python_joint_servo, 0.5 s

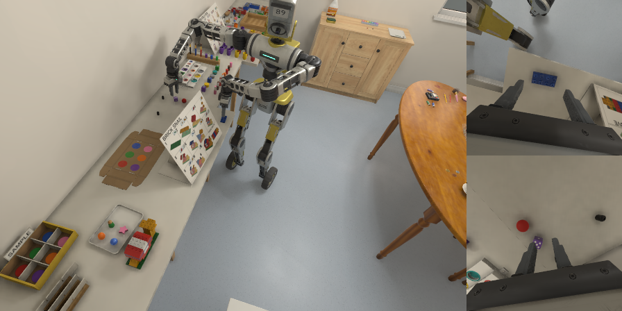R joints 81 87 -104 96 -93 67 -74, 347 -491 870, 0 1 -100, 99 -11 0, 32. L joints 79 -16 -108 85 80 -75 36, 272 -151 854, 0 1 -100, 93 36 0, 79. Torso joints 449. Base. Camera 1410 509 1892, -61 -30 -74, -53 84 10
right.servo_j([1.407, 1.522, -1.811, 1.682, -1.617, 1.173, -1.288])
right.gripper.move(0.032)
left.servo_j([1.377, -0.282, -1.883, 1.491, 1.405, -1.308, 0.622])
left.gripper.move(0.079)
torso.move(0.449)
base.move(0.000, 0.000, 0.000)

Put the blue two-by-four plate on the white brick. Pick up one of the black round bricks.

right.servo_j([1.377, 1.417, -1.930, 1.248, -1.408, 1.036, -1.755])
left.servo_j([1.318, -0.294, -1.934, 1.436, 1.360, -1.259, 0.611])
torso.move(0.451)
